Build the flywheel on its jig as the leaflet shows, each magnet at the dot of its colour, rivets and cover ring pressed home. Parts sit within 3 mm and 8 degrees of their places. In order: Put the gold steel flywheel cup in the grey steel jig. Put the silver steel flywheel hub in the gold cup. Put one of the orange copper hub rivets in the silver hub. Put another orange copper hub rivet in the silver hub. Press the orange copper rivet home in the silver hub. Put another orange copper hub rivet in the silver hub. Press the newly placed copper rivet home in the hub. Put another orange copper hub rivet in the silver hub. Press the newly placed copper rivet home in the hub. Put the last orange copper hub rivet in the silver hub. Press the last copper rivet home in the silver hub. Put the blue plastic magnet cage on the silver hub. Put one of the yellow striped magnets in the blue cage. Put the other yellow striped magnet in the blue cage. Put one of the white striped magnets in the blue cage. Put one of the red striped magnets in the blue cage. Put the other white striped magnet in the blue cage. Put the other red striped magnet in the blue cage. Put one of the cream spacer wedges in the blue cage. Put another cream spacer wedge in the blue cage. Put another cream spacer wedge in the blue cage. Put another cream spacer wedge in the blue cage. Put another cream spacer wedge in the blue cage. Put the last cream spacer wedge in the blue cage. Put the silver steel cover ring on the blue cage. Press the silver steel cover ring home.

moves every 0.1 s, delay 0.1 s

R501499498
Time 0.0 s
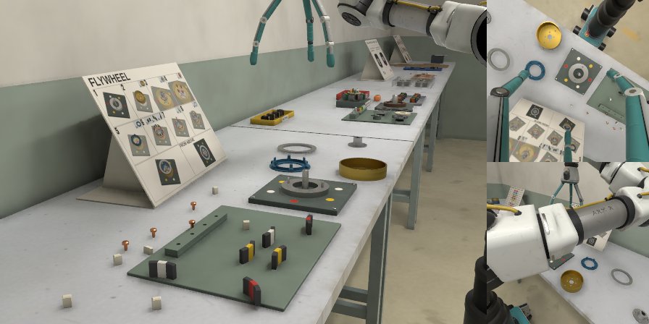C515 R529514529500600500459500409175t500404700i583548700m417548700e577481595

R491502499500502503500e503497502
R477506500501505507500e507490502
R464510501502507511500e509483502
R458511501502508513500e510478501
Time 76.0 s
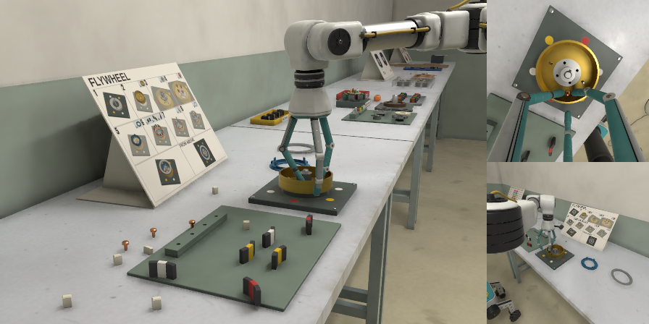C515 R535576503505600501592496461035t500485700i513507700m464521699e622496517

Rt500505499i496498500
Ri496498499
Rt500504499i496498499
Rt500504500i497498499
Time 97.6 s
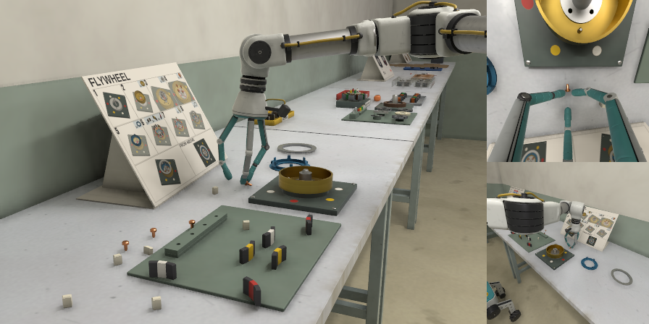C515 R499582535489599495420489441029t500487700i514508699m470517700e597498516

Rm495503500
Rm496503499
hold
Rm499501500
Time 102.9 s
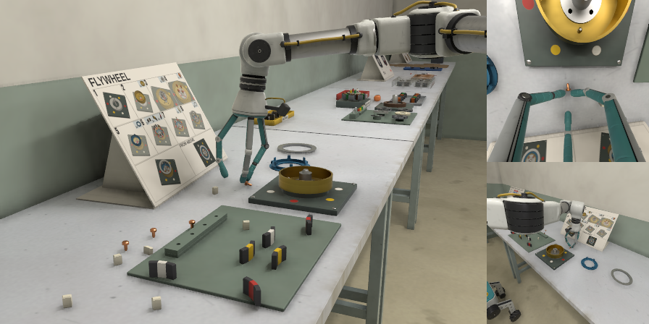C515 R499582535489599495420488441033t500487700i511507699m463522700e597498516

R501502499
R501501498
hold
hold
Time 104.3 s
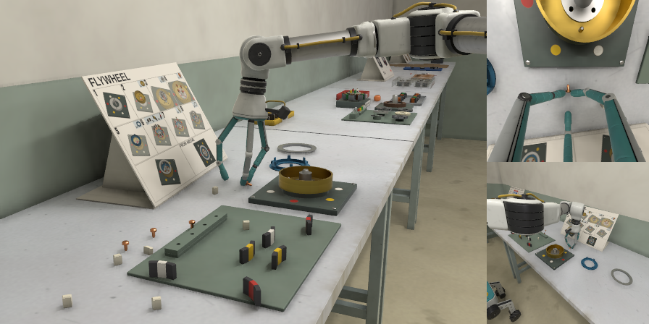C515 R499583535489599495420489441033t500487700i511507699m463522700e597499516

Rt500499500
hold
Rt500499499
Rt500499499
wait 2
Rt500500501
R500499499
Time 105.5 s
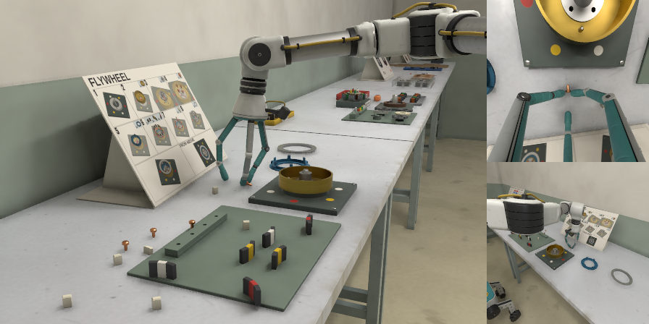C515 R499583535489599495420489441033t500487700i511507699m463522700e597499516

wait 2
Rt500503501i496498500
hold
Ri497498500
Rt500503500
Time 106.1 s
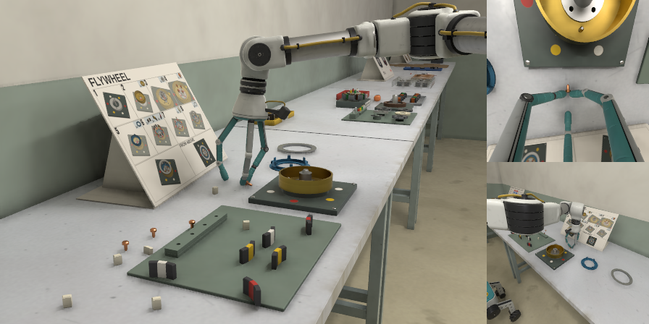C515 R499583535489599496420489441028t500490700i508505699m463522700e596499516

Rt500504499
hold
Rt500501499
Rt500498499
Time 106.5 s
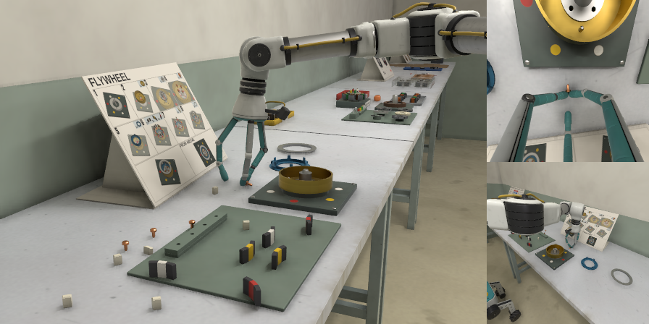C515 R499584535489599495420489441026t500494699i508505699m463522700e596499516

Rt500497500
hold
Rt500499501
hold
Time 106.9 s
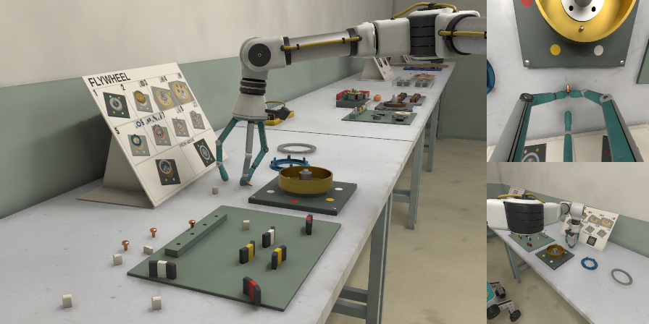C515 R499584535489599495420489441027t500492699i508505699m463522700e597499516

hold
Rt500499501
hold
R501497499t500498501
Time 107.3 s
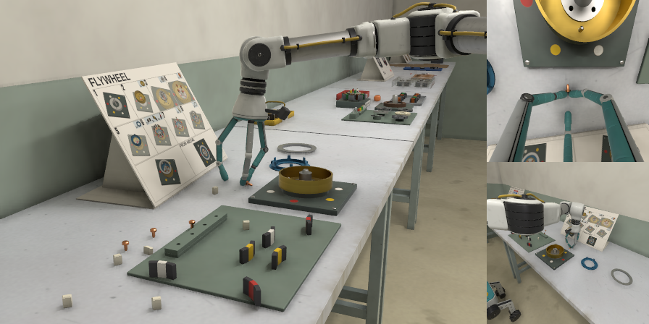C515 R499583535489599495420489441027t500492700i508505699m463522700e597499516

R501496499t500498500
R501494499
R500493498t500500499
R500493498t500501500
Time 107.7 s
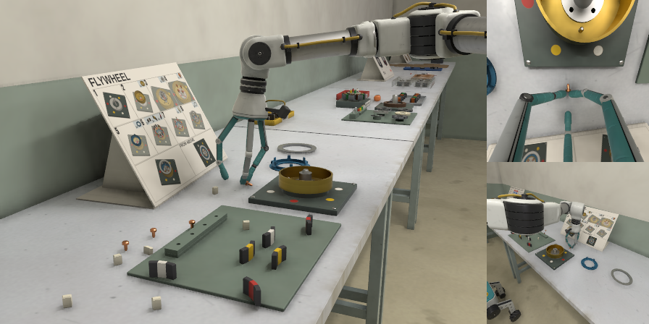C515 R499583535489599495420489441028t500490700i508504699m463522700e597499516

Rt500501500
Rt500501500
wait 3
Rt500497499i503502500
hold
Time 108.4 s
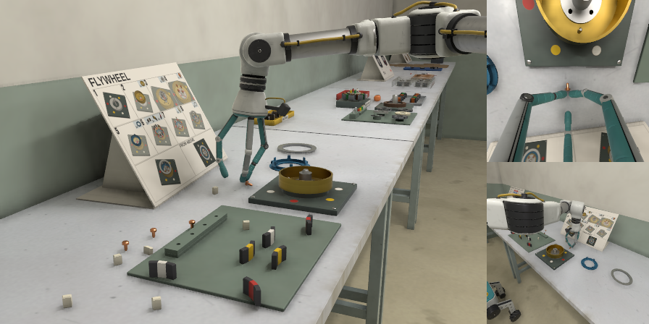C515 R499581535489599495420489441028t500491700i508504699m463522700e597498516

Rt500496500i504502500
Rt500495501i504502500
Rt500494501i504502500
Rt500496500i503502500
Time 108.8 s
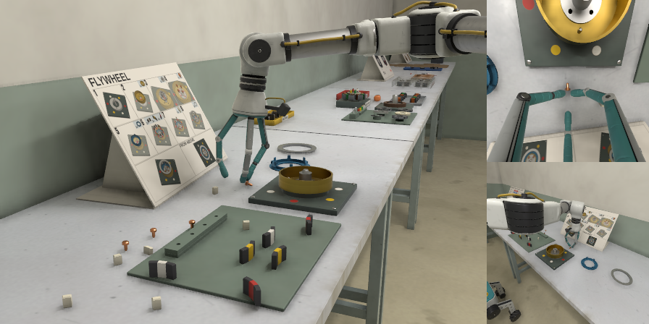C515 R499581535489599495420489441033t500487699i511507699m463522700e597498516

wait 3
R501499498
R502501498
R503502497
R503502497
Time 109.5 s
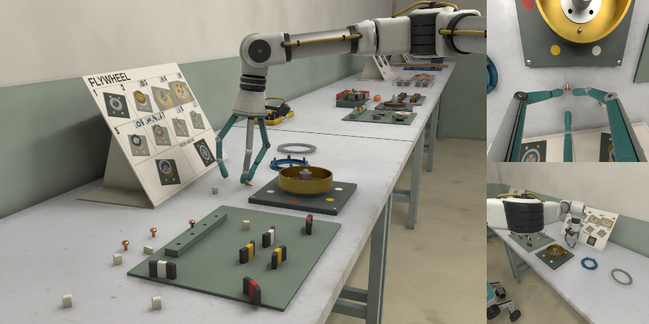C515 R499582535489599495420489441039t500482699i515509699m463522700e597498516

R503501497
R503501497
hold
hold
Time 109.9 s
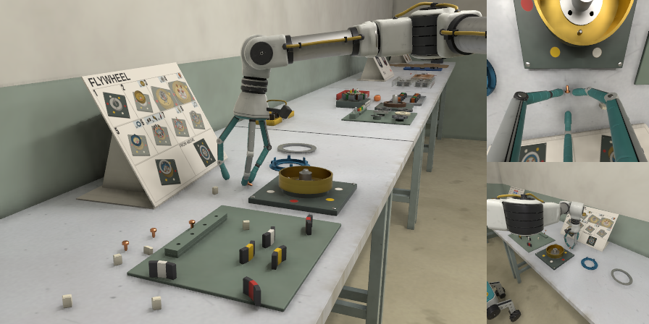C515 R500583535489599495420489441039t500482699i515509699m463522700e598499516

hold
R500499499
R500500499
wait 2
Rt500500501
hold
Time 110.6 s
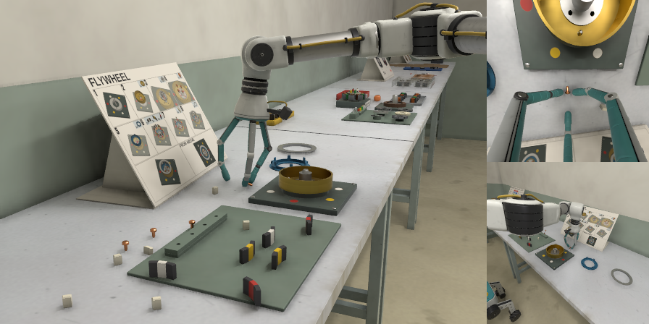C515 R500583535489599496420489441039t500483700i515509699m463522700e598499516

Rt500499501
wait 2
R501500498500500501500t500498500
R501501498
Rt500498499
hold
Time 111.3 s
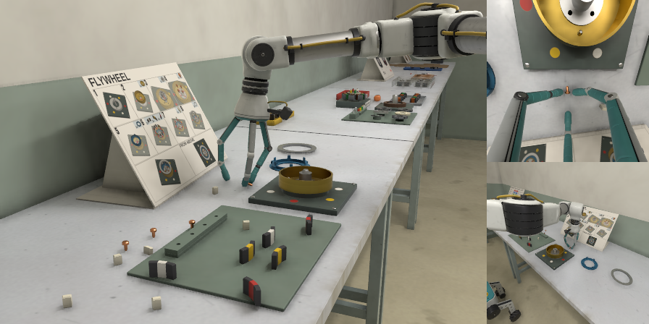C515 R500583535489599496420488441039t500482699i515509699m463522700e598499516

Rt500499500
Rt500499501
Rt500502501
Rt500502501
Rt500502501
hold
Rt500499501
R500501499t500497501
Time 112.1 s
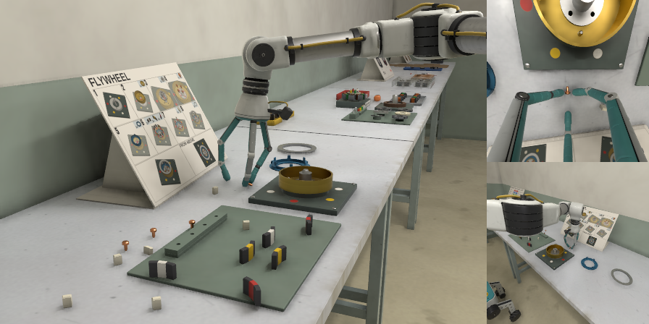C515 R500583535489599496420488441038t500484700i515509699m463522700e598499516

Rt500495501
R500502499t500494501
Rt500495500
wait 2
Rt500496502
Rt500497502
Rt500499502
hold
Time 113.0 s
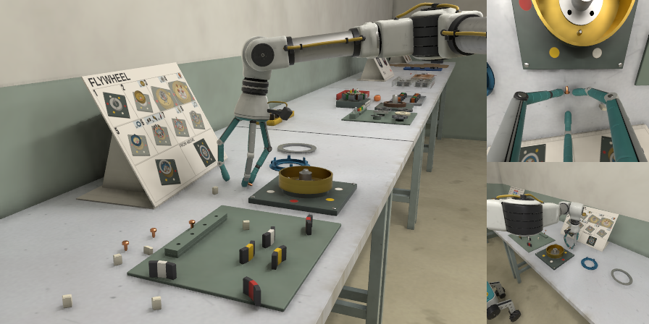C515 R500583534489599496420488441038t500483699i515509699m463522700e598499516

R502501499
R502500498t500497501
Rt500495501
Rt500493501
hold
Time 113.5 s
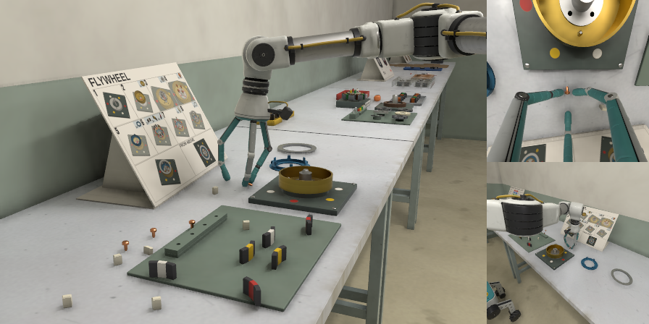C515 R500583534488599496420488441038t500483700i515509699m463522700e598499516

Rt500495501
Rt500497501
Rt500498501
Rt500500501
Rt500501501
Rt500502501i497498501
Rt500503501
Ri497498501
Rt500503501i495497500
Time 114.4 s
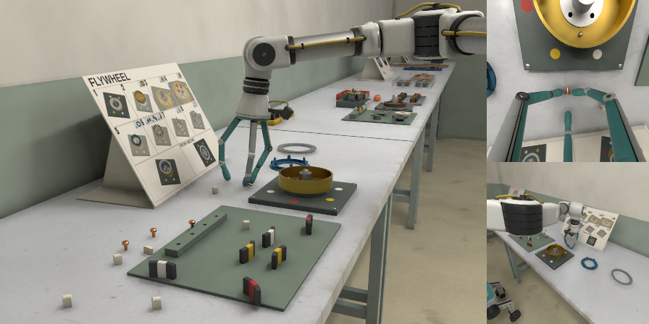C515 R501583534489599496420488441037t500484700i513507700m463522700e599499516

Rt500504500i495497499
Rt500505500
Rt500507499i496497499
Rt500508498i495496498
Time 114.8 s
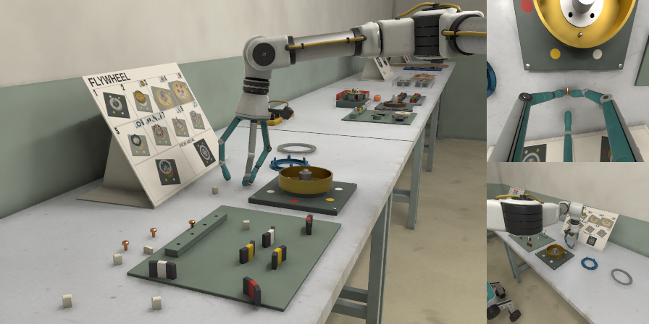C515 R501583534489599496420488441032t500487701i509506700m463522700e599499516

Rt500508498i495494498
Rt500507498i495492498
Rt500506498i496491498
hold
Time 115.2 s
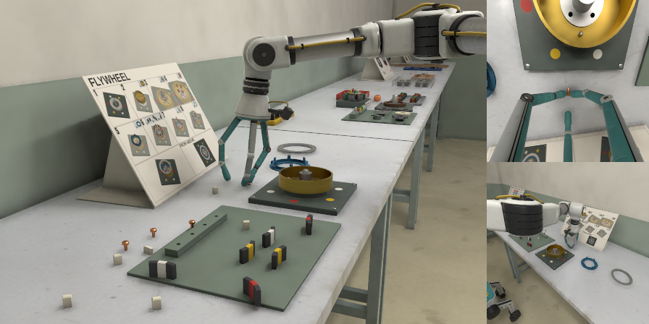C515 R501583534488599496420488441030t500490700i509507701m463522700e599499516

Rt500505498
Ri496491498
hold
R501498499
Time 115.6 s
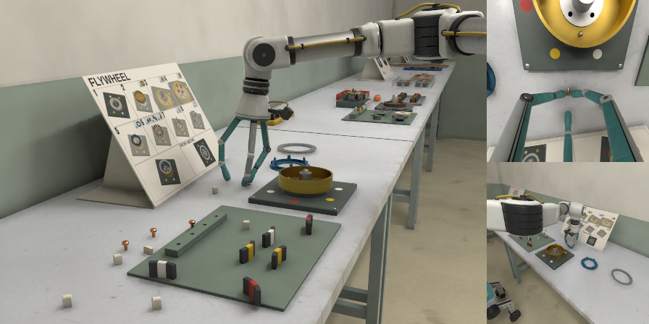C515 R500583534488599496420488441030t500490700i509507701m463522700e599499516

R501497499
R501496499
R500495498
R500494498
